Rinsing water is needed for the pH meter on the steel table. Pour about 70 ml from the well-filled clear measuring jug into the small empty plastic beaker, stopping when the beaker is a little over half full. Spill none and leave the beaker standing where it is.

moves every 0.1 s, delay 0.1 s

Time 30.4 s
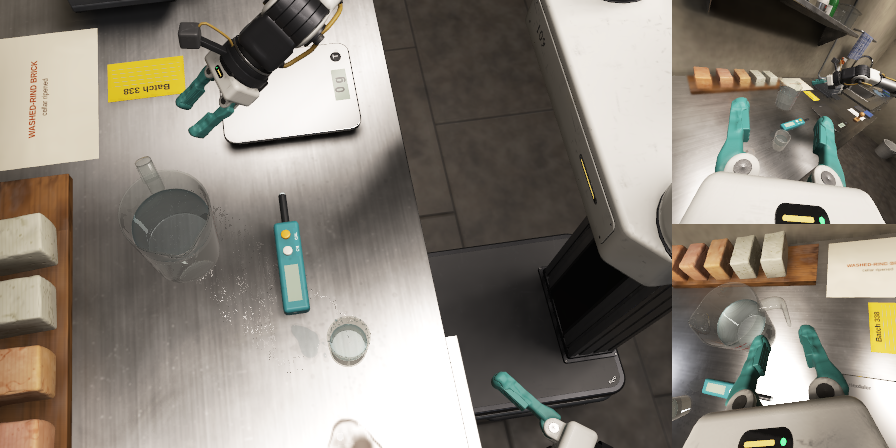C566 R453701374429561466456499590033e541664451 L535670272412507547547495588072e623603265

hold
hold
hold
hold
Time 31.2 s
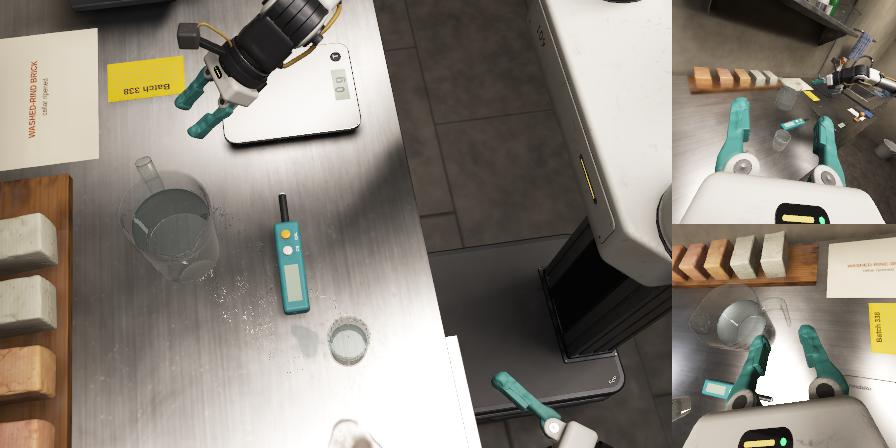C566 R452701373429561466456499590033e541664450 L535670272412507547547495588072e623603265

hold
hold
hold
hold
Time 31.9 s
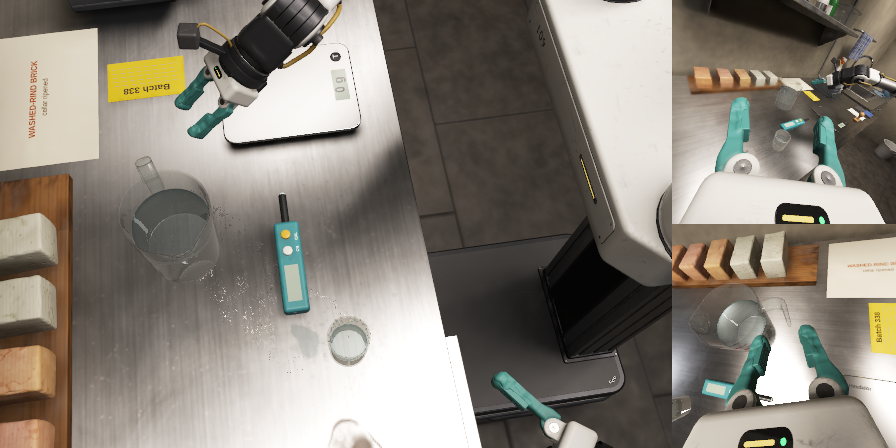C566 R452701373429561466456499590033e541664450 L535670272412507547547495588072e623603265

done
